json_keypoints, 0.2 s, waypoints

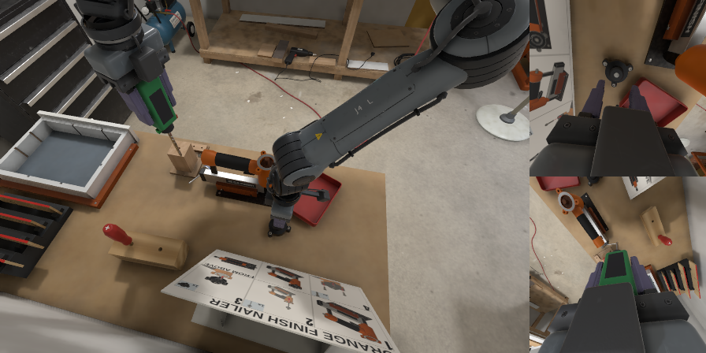R 432 -128 1238, 0 0 -100, 94 -34 0, 46. L 444 115 903, -1 -5 -100, -100 2 1, 46. Base. Camera 717 141 1544, -51 -13 -85, -22 98 -2
{"right": {"points": [431.8, -128.6, 1357.8, 400.6, -116.9, 1237.9, 462.7, -139.5, 1237.8]}, "left": {"points": [444.6, 120.5, 1023.3, 410.8, 115.4, 903.7, 476.7, 114.2, 903.3]}, "base": [0.0, 0.0, 0.000]}

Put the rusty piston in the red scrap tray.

{"right": {"points": [431.9, -128.3, 1358.9, 405.2, -118.4, 1238.9, 458.2, -137.6, 1238.8]}, "left": {"points": [437.0, 137.1, 1050.1, 399.3, 116.9, 933.3, 465.1, 113.3, 931.3]}, "base": [-0.1, -0.2, 0.000]}
